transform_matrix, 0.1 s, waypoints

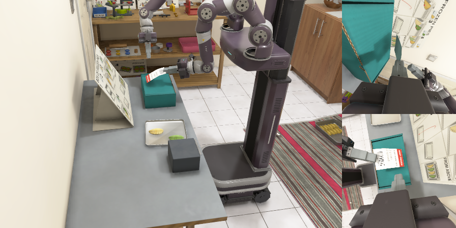R 555 -76 205, 1 46 -89, 100 0 1, 0. L 473 12 156, 91 -35 -23, 25 0 97, 0. Base. Camera 706 1503 888, -14 -82 -56, -99 17 1
right matrix: -0.002 1.000 0.012 0.555 0.889 -0.004 0.457 -0.076 0.457 0.012 -0.889 0.205; gripper: 0.000
left matrix: 0.338 0.249 0.907 0.473 0.937 0.002 -0.350 0.012 -0.089 0.968 -0.233 0.156; gripper: 0.000
base: 0.000 0.000 0.000

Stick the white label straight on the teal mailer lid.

right matrix: 0.000 1.000 0.008 0.556 0.893 -0.004 0.451 -0.047 0.451 0.007 -0.893 0.185
left matrix: 0.331 0.249 0.910 0.470 0.939 0.004 -0.343 0.013 -0.089 0.969 -0.232 0.138
base: 0.000 -0.001 0.000
